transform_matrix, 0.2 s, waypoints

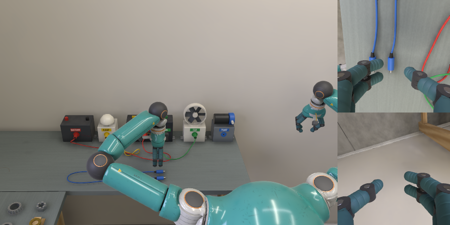R 470 -388 138, 28 -11 -95, 38 92 0, 32, tips 0 -25 145, 12 24 147, -12 24 146. L 447 288 68, 1 2 -100, 99 -12 1, 32, tips 0 25 146, 12 -24 147, -12 -24 147. Base. Camera -593 439 905, 85 -16 -50, -18 -98 1
right matrix: -0.880 0.383 0.280 0.470 0.367 0.924 -0.111 -0.388 -0.301 0.005 -0.954 0.138; gripper: 0.032; thumb: 0.000 -0.025 0.145; index: 0.012 0.024 0.147; middle: -0.012 0.024 0.146
left matrix: 0.124 0.992 0.011 0.447 0.992 -0.124 0.016 0.288 0.017 0.009 -1.000 0.068; gripper: 0.032; thumb: 0.000 0.025 0.146; index: 0.012 -0.024 0.147; middle: -0.012 -0.024 0.147
base: 0.000 0.000 0.000

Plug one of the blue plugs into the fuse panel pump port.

right matrix: -0.882 0.384 0.273 0.471 0.371 0.923 -0.101 -0.388 -0.291 0.013 -0.957 0.138; thumb: 0.000 -0.026 0.146; index: 0.012 0.025 0.147
left matrix: 0.126 0.992 0.005 0.441 0.992 -0.126 0.018 0.290 0.018 0.003 -1.000 0.060; thumb: 0.000 0.025 0.145
